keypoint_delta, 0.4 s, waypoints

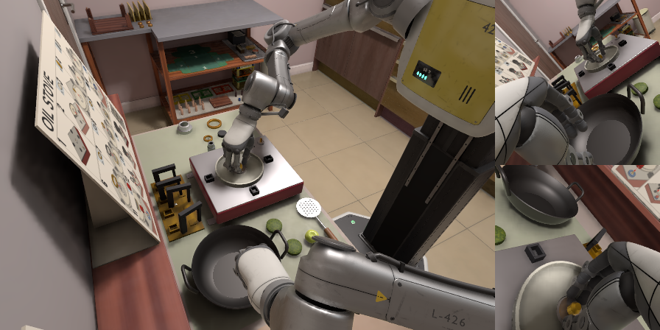R -14 614 637, -1 100 2, -60 1 -80, 22, tips 15 31 134, 26 69 135, 6 70 135, -12 46 65. L 28 541 246, -9 98 18, 42 20 -88, 26, tips 15 -30 134, 25 -71 135, 7 -72 135, -11 -43 71. Base. Camera 699, 1 69 72, 100 -1 0

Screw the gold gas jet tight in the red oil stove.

R497500503470500500533499493t501500500i500500500m501500500r501497506 L500501500501500496497498503t500500500i500500500m500500500r500500500 B500500500
